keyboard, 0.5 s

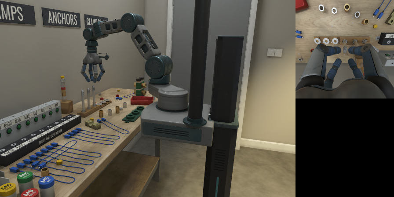R -325 257 1412, 0 100 0, -89 0 -46, 37, tips 0 -28 157, 28 0 157, 0 28 157, -28 0 157. Base. Camera 452, 0 26 97, 100 -1 0

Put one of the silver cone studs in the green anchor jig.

> a2 f63
